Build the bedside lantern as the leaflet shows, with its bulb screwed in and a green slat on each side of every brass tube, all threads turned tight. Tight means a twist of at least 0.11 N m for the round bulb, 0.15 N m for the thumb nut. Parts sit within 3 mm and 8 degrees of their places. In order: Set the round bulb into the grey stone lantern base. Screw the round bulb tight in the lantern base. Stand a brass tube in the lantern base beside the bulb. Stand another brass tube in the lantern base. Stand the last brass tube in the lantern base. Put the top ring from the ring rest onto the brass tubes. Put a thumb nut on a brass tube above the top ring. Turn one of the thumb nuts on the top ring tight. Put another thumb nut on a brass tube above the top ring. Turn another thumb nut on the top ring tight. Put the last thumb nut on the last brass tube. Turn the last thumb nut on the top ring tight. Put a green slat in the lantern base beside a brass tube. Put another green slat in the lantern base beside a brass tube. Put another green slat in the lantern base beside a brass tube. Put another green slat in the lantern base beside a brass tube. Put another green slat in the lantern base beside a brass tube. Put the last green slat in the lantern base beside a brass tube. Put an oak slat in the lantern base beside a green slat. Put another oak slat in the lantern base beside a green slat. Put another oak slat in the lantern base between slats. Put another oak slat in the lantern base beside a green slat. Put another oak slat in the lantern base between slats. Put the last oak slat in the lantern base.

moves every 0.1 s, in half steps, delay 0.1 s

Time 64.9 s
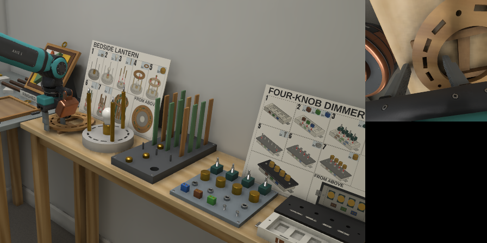C521 R391653603500600500562500578060

R500498497500500500460
R500498497500500500460
R499498498500500500460
R499498498500500500460
R500494500500500500490
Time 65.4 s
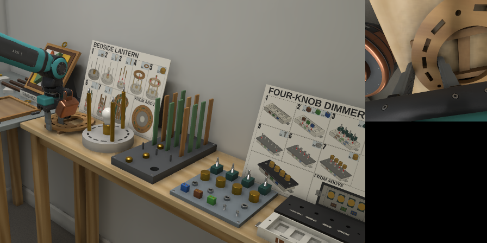C521 R391653603500600500562500578041

R500470500500500500490
R500442500500500500490
R502406496500496500500
R505382493500492500500
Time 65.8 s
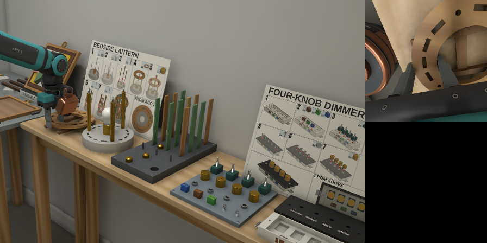C521 R391647603500600500562500578041

R513368487500488500500
R523366480500486500500
R533370471500486500500
R544376462500486500500
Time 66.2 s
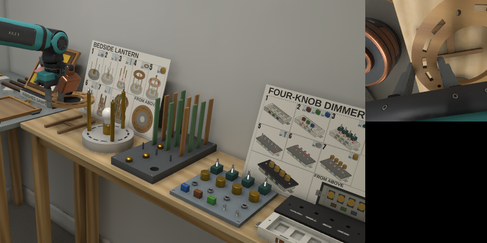C521 R394625601500600500556500583041

R558386454502486499500
R570396446502486499500
R578410436500486500500
R586424430499486498500
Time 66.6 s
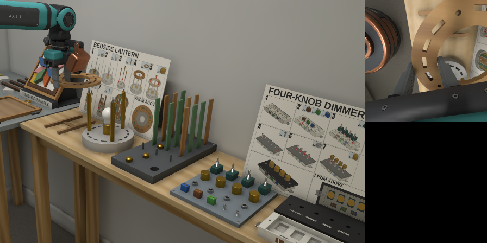C521 R404605593500600501549499587041

R595442423499486498500
R601460421499484498500
R604480418499484498500
R603500418499486498500
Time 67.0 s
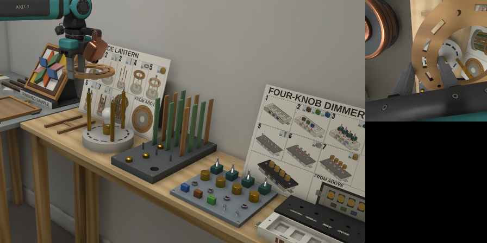C521 R421596580500600500540500591041

R590526427499488498500
R573546440499490498500
R546554463499492498500
R521548482
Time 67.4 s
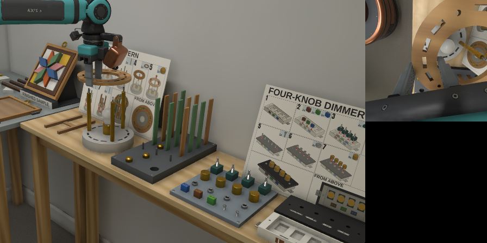C521 R436600567500600500534500594041

R504530494
hold
hold
hold
